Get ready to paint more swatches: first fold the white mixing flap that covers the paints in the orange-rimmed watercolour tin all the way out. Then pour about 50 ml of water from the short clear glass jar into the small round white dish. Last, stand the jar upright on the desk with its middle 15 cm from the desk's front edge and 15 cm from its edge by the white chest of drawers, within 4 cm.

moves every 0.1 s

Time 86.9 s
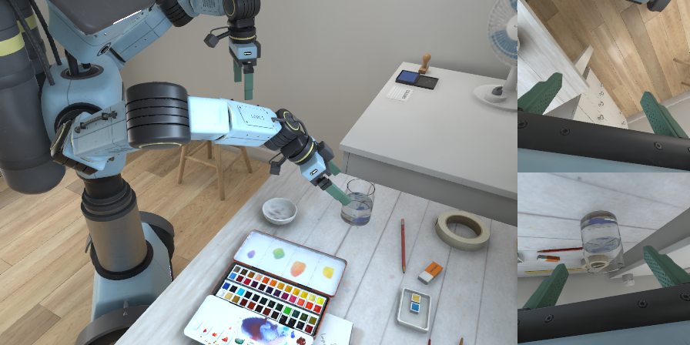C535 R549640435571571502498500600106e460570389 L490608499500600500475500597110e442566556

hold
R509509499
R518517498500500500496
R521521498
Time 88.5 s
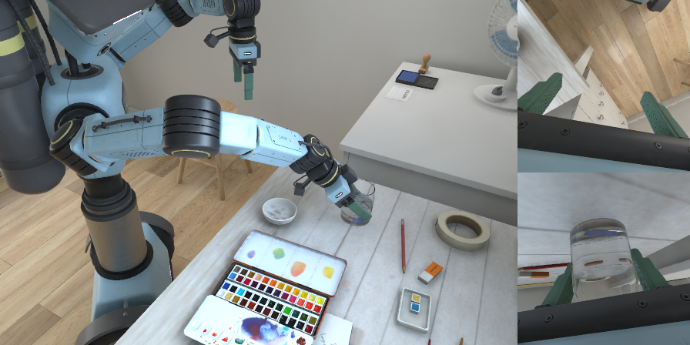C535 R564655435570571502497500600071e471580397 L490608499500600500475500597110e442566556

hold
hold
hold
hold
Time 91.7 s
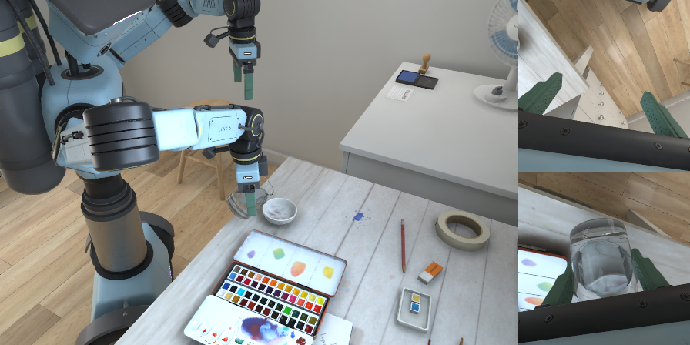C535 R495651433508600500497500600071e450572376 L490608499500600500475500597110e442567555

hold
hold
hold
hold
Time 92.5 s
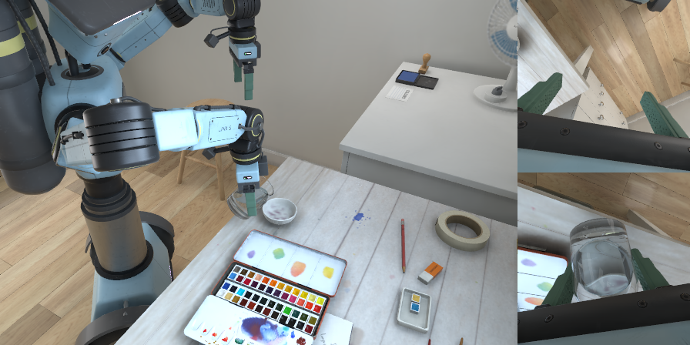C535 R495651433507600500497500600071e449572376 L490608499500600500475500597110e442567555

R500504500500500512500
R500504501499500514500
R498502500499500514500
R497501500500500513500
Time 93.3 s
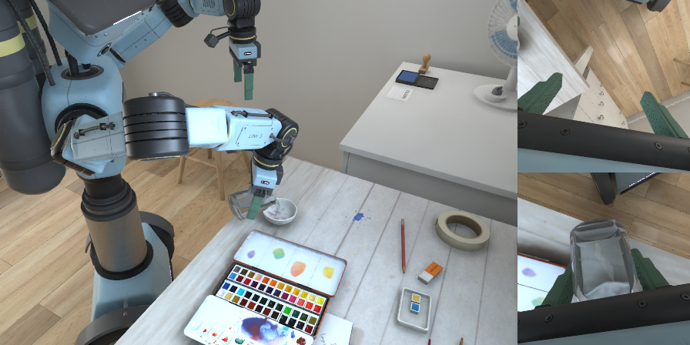C535 R494653434473596499497500600071e460573385 L490608499500600500475500597110e442567555

R499500500500500503500
R499500500500500503500
R500499500500500503500
R500498499500500503500
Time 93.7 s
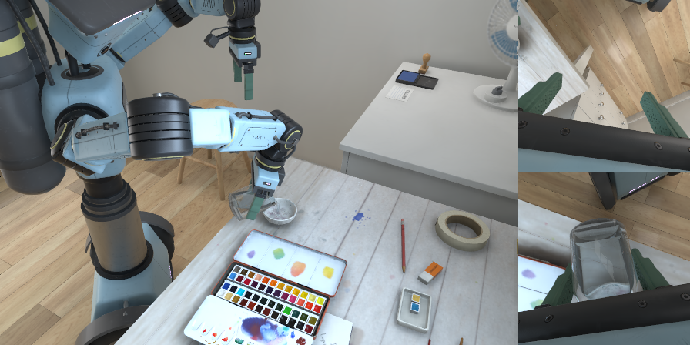C535 R494653433468595499497500600071e461574386 L490608499500600500475500597110e442567555

R500499499500500503500
R500499500500500503500
R499499501500500503500
R499498500499500503500
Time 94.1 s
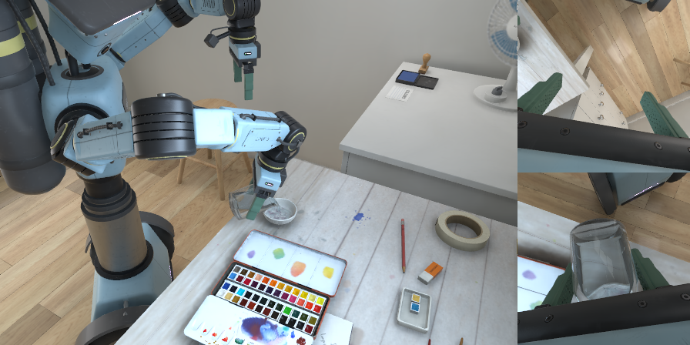C535 R494653433464593499497500600071e462575387 L490609499500600500475500597110e442567555

R500498500499500503500
R500498500500500503500
R500499500500500503500
R500499500500500503500
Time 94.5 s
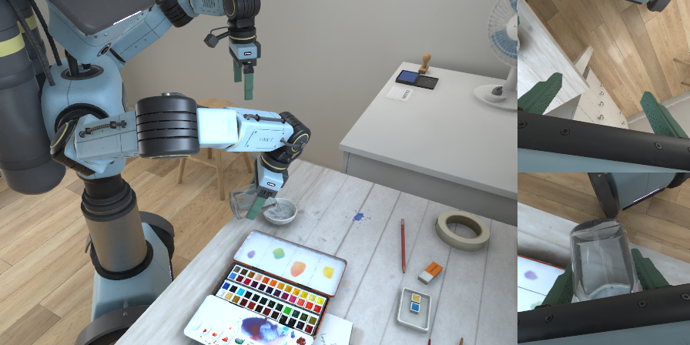C535 R494653433460592499497500600071e464575389 L490608499500600500475500597110e442567555

hold
R501499500500500494500
R501500500501500486500
R502499500501500482500
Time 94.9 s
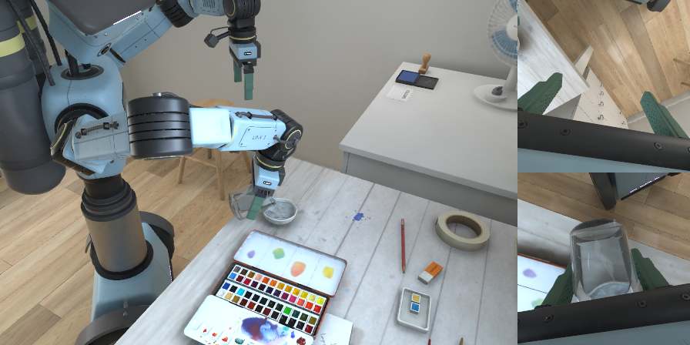C535 R494653433472596499497500600071e461574386 L490608499500600500475500597110e442567555

R502497500501500483500
R502497501500500490500
R501498501500500497500
R500499500
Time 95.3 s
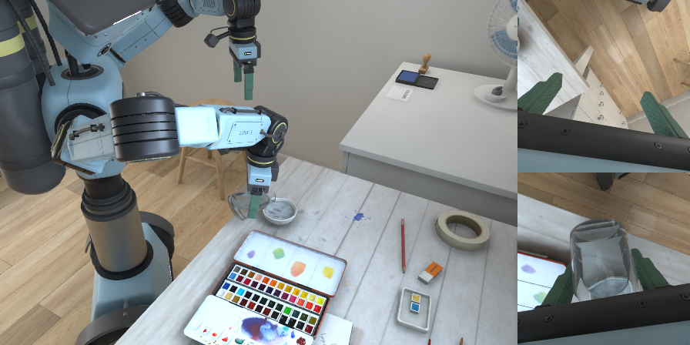C535 R495653434485599500497500600071e456572382 L490609499500600500475500597110e442567555

hold
hold
hold
R502496500500500492500
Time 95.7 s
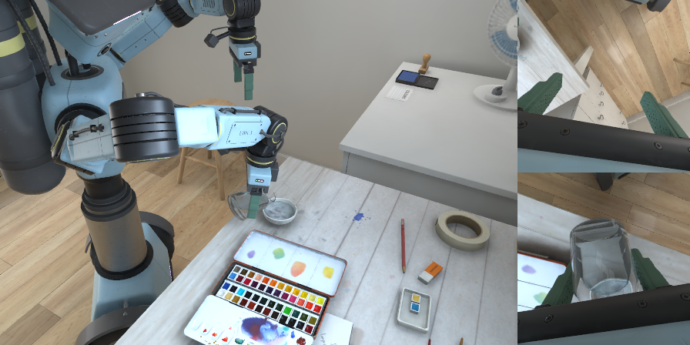C535 R495653433486599500497500600071e456572382 L490609499500600500475500597110e442567555

R504492500500500485500
R504490500501500482500
R504491500501500482500
R504491500501500483500
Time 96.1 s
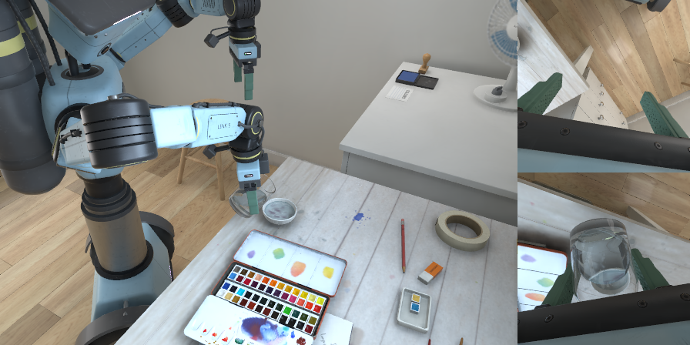C535 R497649433514599501497500600071e449571377 L490609499500600500475500597110e442567555

R504490501500500483500
R506490502500500483500e488502490
R509490503501499482500e491504491
R514490505501499482500
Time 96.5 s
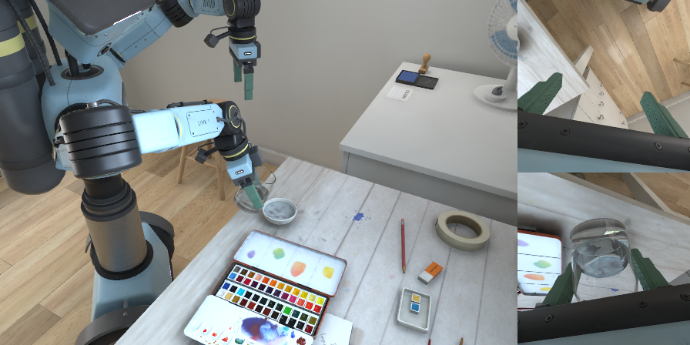C535 R500645434540592502496500600071e443571372 L490608499500600500475500597110e442567555

R520490508501498483500
R531494513501497487500
R540496517501497490500
R544497520501497491500
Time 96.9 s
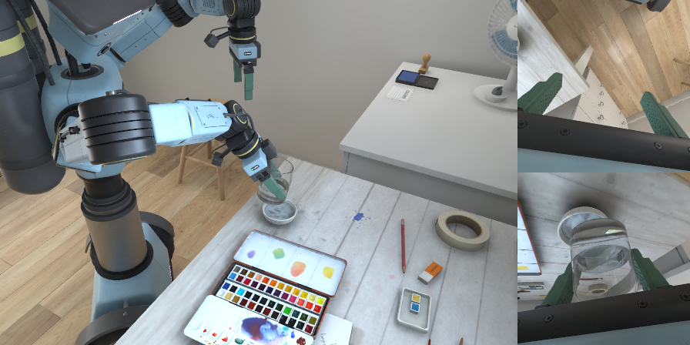C535 R515643440557582504493499600071e448569377 L490609499500600500475500597110e442567556

R544497520501496491500
R545497519501496491500
R544498519501496491500
R538505517500497492500
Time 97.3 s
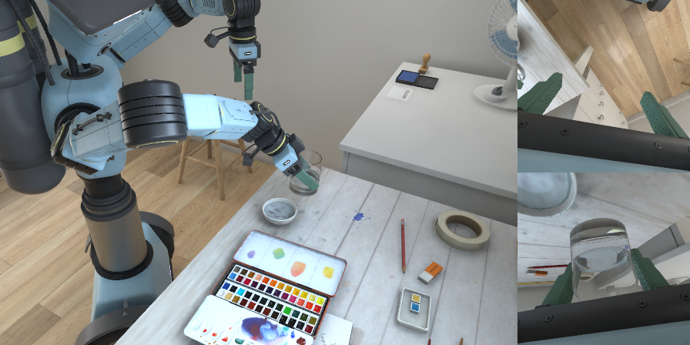C535 R535643449567574509487500599071e459569388 L490608499500600500475500597110e442567556

R530513513500497494500
R517521507
R506525503
R501520500500500499500
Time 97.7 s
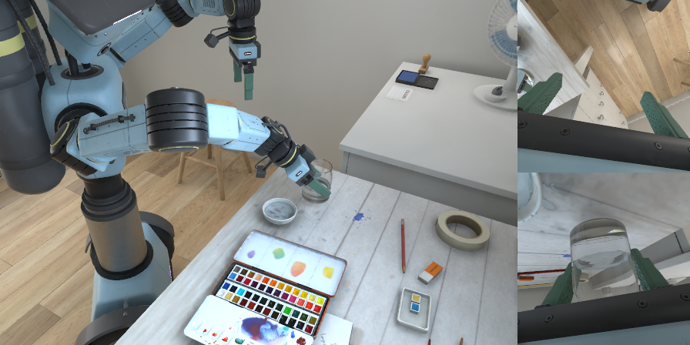C535 R541652452569571510485500599071e466574393 L490609499500600500475500597110e442567556

R500514500
R499507500
hold
R499500499
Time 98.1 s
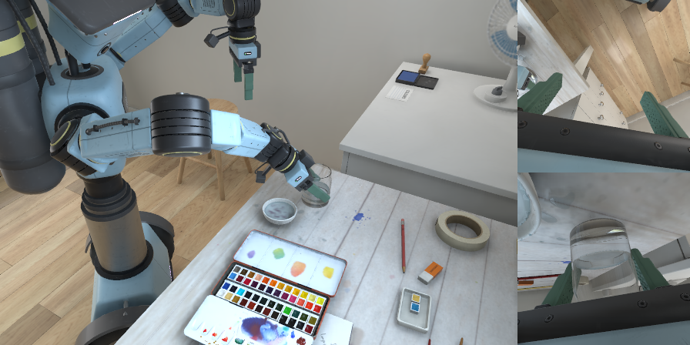C535 R541655452570571510485500599071e468577393 L490608499500600500475500597110e442567556

hold
hold
hold
R500501500500500500527
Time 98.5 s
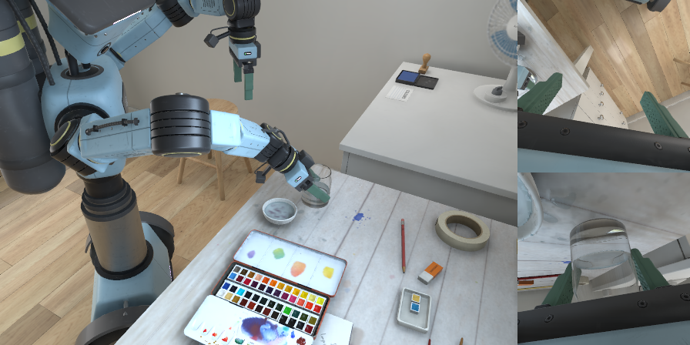C535 R541655452570571510485500599072e468577393 L490608499500600500475500597110e442567556

hold
hold
hold
R495495499
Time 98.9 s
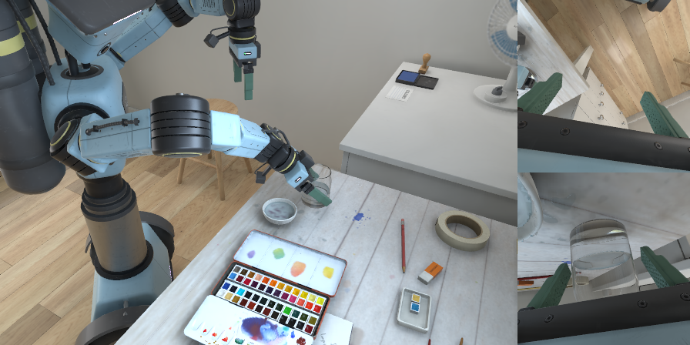C535 R541655452570571510485500599098e468577393 L490609499500600500475500597110e442567556

R486485498
R478476496
R474471496
R476468497
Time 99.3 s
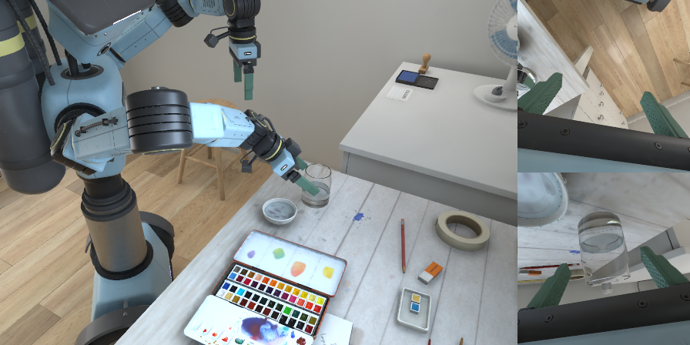C535 R531644450570571511485500599098e461572387 L490608499500600500475500597110e442567556

R480465497
R484464497500501500500
R487465498
R491474499
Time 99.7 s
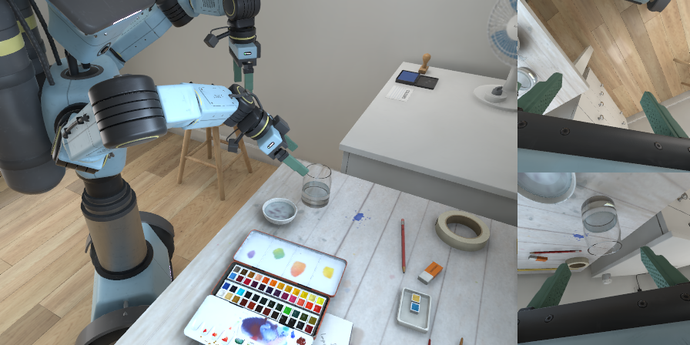C535 R524629449570571510486500599098e451565383 L490608499500600500475500597110e442567556

R496488500
hold
hold
hold
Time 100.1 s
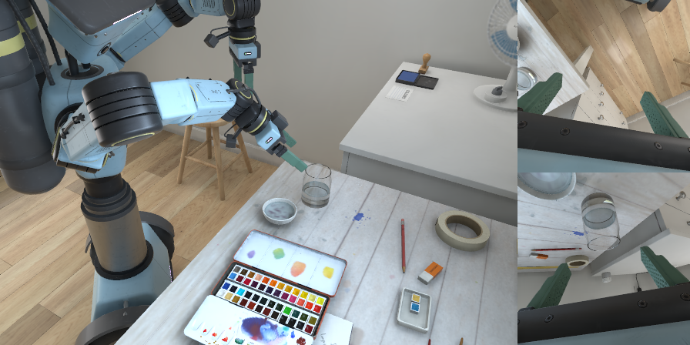C535 R523627449570571510486500599098e450564383 L490609499500600500475500597110e442567556

hold
hold
hold
hold
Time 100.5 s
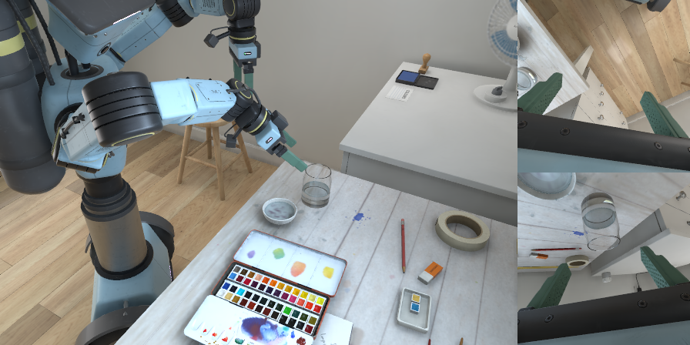C535 R523627449570571510486500599098e450564383 L490608499500600500475500597110e442567556

hold
hold
hold
hold
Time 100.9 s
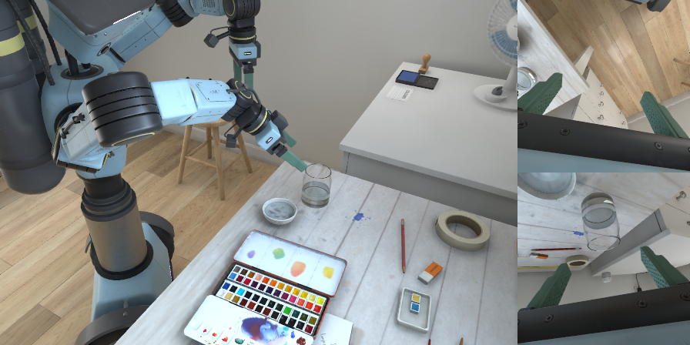C535 R523627449570571510486500599098e450564383 L490608499500600500475500597110e442567556

hold
hold
hold
hold
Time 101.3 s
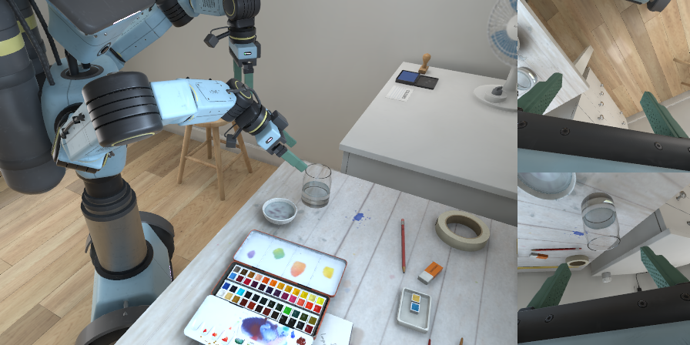C535 R523627449570571510486500599098e450564383 L490608499500600500475500597110e442567556

done
